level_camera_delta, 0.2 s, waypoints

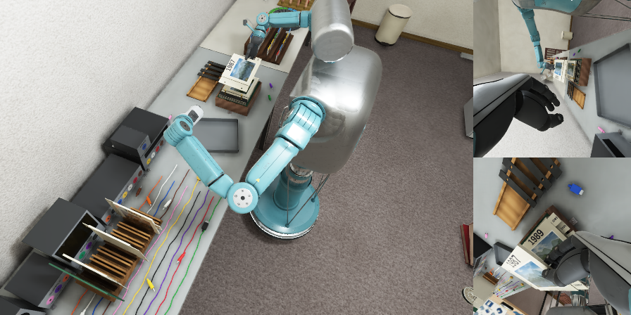R 100 915 1226, -37 5 -93, 3 100 4, 1, tips 15 37 124, 24 51 125, 6 53 125. L -144 809 719, -39 72 57, -65 21 -73, 15, tips 15 -32 124, 23 -62 125, 7 -62 125. Base. Camera 1110, 4 83 55, 100 -5 0

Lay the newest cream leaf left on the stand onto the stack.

R503528501499501496499t502515494i498492497m500495498 L500500500500501500499t500500500i500500500m500500500 B500501500
